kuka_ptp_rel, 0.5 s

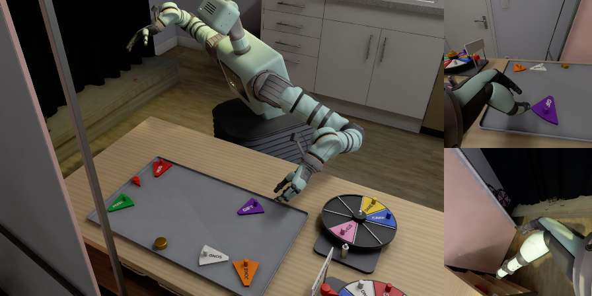R joints 3 91 57 140 -127 89 -66, 470 -287 211, 61 68 -42, 58 -74 -34, 81, tips 13 -10 103, 18 89 104, 3 90 105. L joints -30 49 76 112 105 -74 72, 330 626 76, 61 -35 -71, -50 -87 0, 13, tips 13 -21 105, 12 -57 106, 5 -37 62. Torso joints 90. Base. Camera 824 1358 881, -33 -74 -59, -91 42 -2

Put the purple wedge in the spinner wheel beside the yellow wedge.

R: PTP_REL {A1 -0.01, A2 -0.06, A3 0.08, A4 0.03, A5 0.00, A6 0.06, A7 -0.06}
L: PTP_REL {A1 1.48, A2 -1.59, A3 -5.75, A4 6.86, A5 -8.49, A6 3.34, A7 6.14}
